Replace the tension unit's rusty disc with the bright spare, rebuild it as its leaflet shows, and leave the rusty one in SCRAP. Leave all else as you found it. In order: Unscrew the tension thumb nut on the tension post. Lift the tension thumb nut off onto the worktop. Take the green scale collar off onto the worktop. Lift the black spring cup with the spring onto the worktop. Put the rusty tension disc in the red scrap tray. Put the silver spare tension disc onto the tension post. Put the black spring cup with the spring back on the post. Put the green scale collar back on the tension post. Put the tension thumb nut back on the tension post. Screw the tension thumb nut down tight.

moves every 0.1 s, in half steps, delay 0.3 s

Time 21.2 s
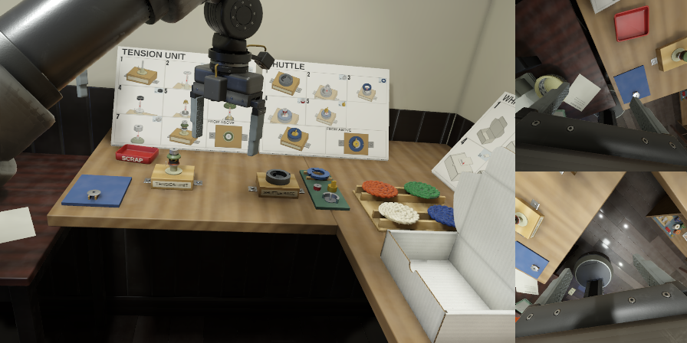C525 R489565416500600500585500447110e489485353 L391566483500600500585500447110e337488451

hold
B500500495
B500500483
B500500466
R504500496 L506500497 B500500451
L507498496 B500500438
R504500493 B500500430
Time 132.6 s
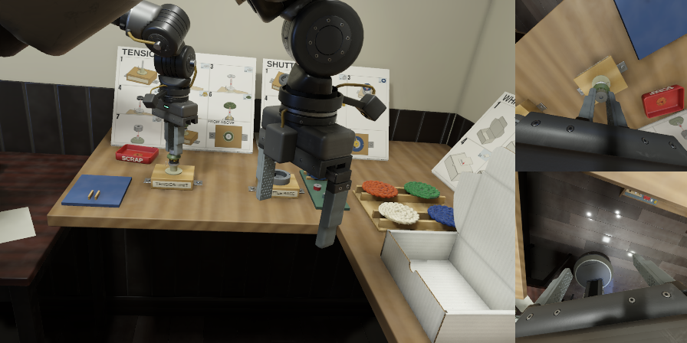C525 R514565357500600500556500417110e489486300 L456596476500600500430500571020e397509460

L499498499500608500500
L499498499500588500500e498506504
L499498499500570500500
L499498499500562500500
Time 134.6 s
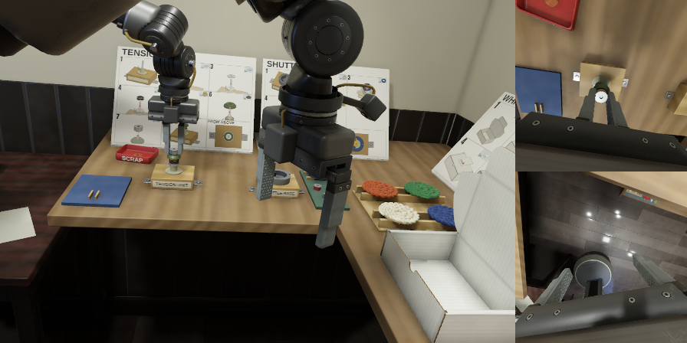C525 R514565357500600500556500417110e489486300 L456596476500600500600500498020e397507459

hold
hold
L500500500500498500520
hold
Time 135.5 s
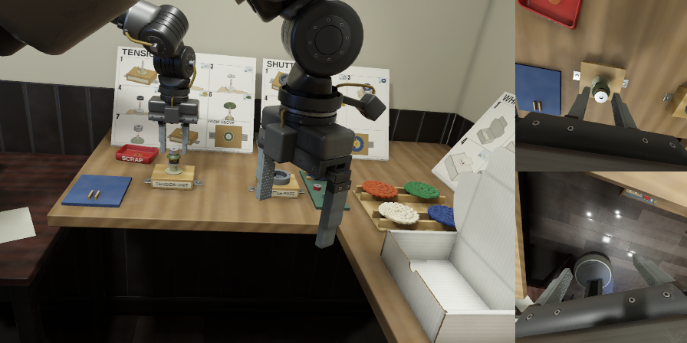C525 R514565357500600500556500417110e489486300 L456596476500600500600500504040e397507459

L500434500
L500416500
L499410499
L497418500
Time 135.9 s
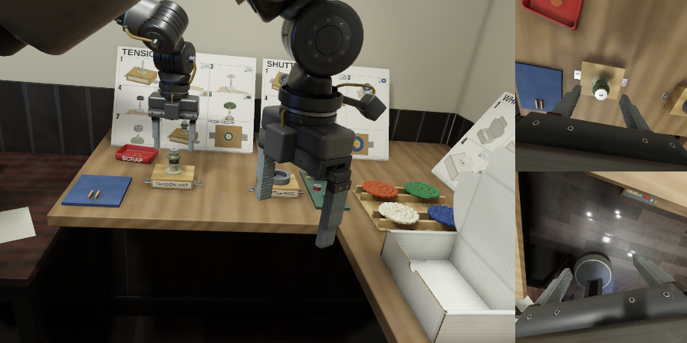C525 R514565357500600500556500417110e489485300 L456593476500600500600500504070e397505458

L499436501
L500460500
L500480500
hold
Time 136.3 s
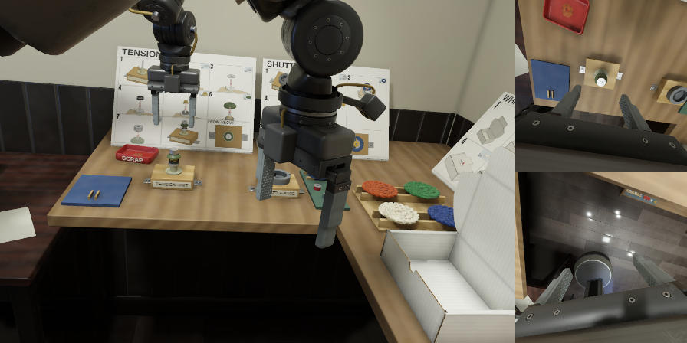C525 R514565357500600500556500417110e489485300 L456577476501600500600499504070e396496454

hold
L500500500
hold
hold
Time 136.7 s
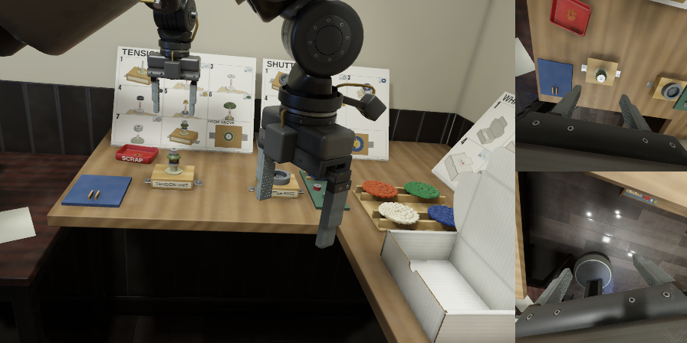C525 R514565357500600500556500417110e489485300 L456571476500600500600500504070e396494451

hold
hold
hold
hold
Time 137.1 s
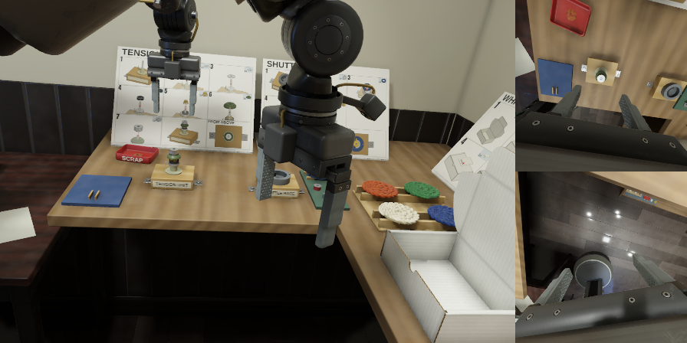C525 R514565357500600500556500417110e489485300 L456571476500600500600500504070e396494451

hold
hold
hold
hold
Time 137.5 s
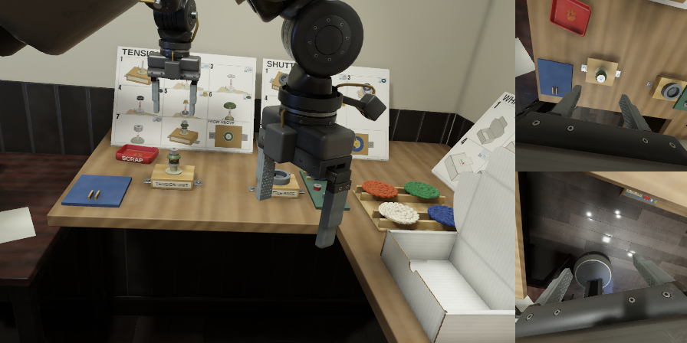C525 R514565357500600500556500417110e489485300 L456571476500600500600500504070e396494451

done
